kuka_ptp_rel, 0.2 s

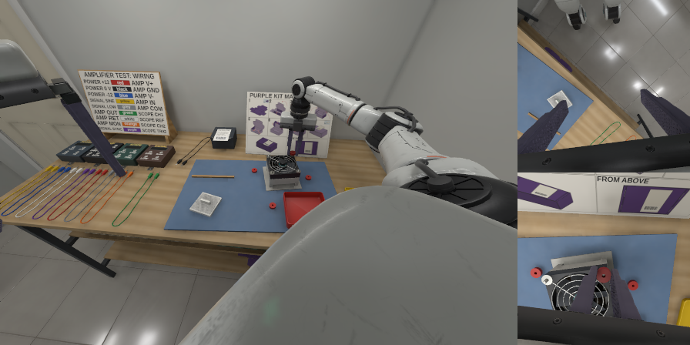R joints 51 71 -41 67 75 -96 -132, 437 -601 108, 0 0 -100, -85 -53 0, 23. L joints 125 11 -98 77 124 -97 66, 441 15 363, 0 0 -100, 0 100 0, 128. Torso joints 395. Base. Head -47 43. Camera 127 -60 549, 50 -53 -68, -73 -69 0

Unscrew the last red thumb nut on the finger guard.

R: PTP_REL {A1 0.46, A2 -0.14, A3 -0.49, A4 -0.07, A5 -0.22, A6 -0.18, A7 -15.65}
R: GRIP(34.1)
